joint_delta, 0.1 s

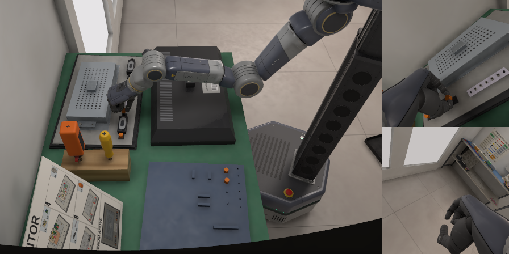R joints 42 49 6 52 -2 -64 -4, 532 -634 78, 0 0 -100, 73 -69 0, 4, tips 18 33 106, 18 61 108, 7 43 74, -10 40 66, -22 39 60. L joints 29 41 3 62 4 -66 -9, 600 471 56, 0 0 -100, -93 -37 0, 2, tips 15 -33 125, 16 -57 126, 7 -43 69, -10 -41 61, -22 -40 55. Torso joints 619. Base. Camera 146 1099 935, 19 -58 -79, -93 -37 4

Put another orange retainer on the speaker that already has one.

L499498500494500508501498t500494498i501507498m500500500r500500500l500500501 B500500500
